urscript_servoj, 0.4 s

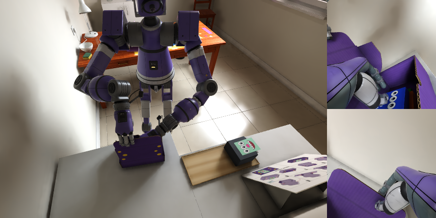R joints 69 31 -52 107 27 -80 46, 561 -74 1073, 21 3 -98, 96 16 22, 1, tips 15 36 125, 21 52 126, 4 52 126, -12 53 122. L joints 50 27 -69 84 58 -10 -15, 489 -68 869, 30 -44 -85, -48 70 -53, 12, tips 15 -34 123, 21 -61 125, 4 -61 125, -13 -62 121. Torso joints 510. Base. Camera 893 65 1644, -67 -1 -75, 0 100 -1
servoj([1.1988, 0.5332, -0.9021, 1.8684, 0.4720, -1.4028, 0.8084]) # right
rq_move(252) # right
set_thumb([0.015, 0.036, 0.125]) # right
set_index([0.021, 0.052, 0.126]) # right
set_middle([0.004, 0.052, 0.126]) # right
set_ring([-0.012, 0.053, 0.122]) # right
servoj([0.8787, 0.4660, -1.1957, 1.4712, 1.0104, -0.1770, -0.2584]) # left
rq_move(222) # left
set_thumb([0.015, -0.034, 0.123]) # left
set_index([0.021, -0.061, 0.125]) # left
set_middle([0.004, -0.061, 0.125]) # left
set_ring([-0.013, -0.062, 0.121]) # left
set_torso([0.510])
set_base([0.000, 0.000, 0.0000])

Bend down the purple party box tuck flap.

servoj([1.1348, 0.5782, -0.9027, 1.9639, 0.3643, -1.3483, 0.8591]) # right
rq_move(255) # right
set_thumb([0.019, 0.066, 0.110]) # right
set_index([0.019, 0.033, 0.117]) # right
set_middle([0.005, 0.045, 0.121]) # right
set_ring([-0.012, 0.046, 0.120]) # right
servoj([0.8755, 0.4643, -1.2084, 1.4554, 1.0129, -0.1741, -0.2643]) # left
rq_move(149) # left
set_thumb([0.013, -0.006, 0.126]) # left
set_index([0.021, -0.062, 0.125]) # left
set_ring([-0.013, -0.062, 0.122]) # left
